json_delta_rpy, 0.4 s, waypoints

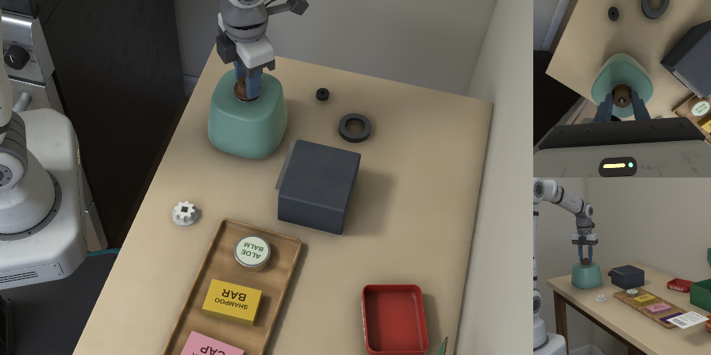R 494 13 126, 0 0 -100, 26 -97 0, 33. Camera 347 -834 1077, 12 56 -82, 98 -20 0

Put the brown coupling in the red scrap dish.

{"arm": {"position": {"x": 0.7, "y": -4.3, "z": 38.7}, "rotation": {"roll": 0.0, "pitch": -0.1, "yaw": -4.0}, "grip": 0.00}}
